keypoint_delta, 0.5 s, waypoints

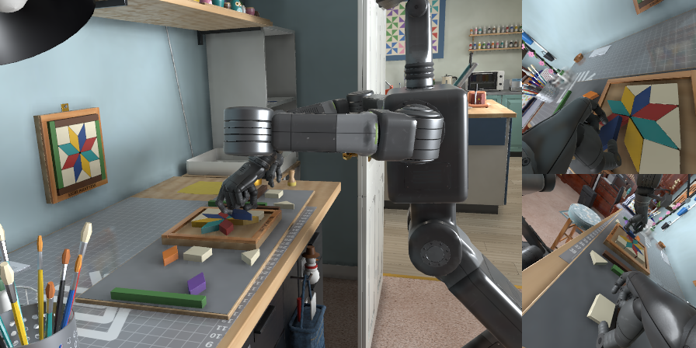R 32 381 1523, 0 100 -1, -32 -1 -95, 35, tips 15 13 111, 15 82 112, 6 44 74, -10 40 66, -21 39 59. L -76 364 1162, -2 100 3, 89 0 45, 18, tips 17 -23 107, 17 -68 108, 6 -45 63, -10 -42 56, -22 -42 51. Base. Camera 1302, -1 22 98, 100 4 0

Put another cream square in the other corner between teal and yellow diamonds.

R500501499502500505499500496t500500500i500500500m500500500r500500499l501500498 L503505504488501494516501507t500491496i502511496m500500500r500501501l500500500 B499501500
